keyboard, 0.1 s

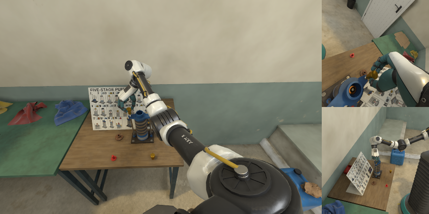R -177 494 557, -1 100 1, -89 0 -46, 20, tips 15 30 124, 24 64 125, 6 65 125, -10 43 56, -22 42 51. Base. Head -42 41. Camera 756, 0 65 76, 100 0 0

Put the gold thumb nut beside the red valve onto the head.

> f2 x15
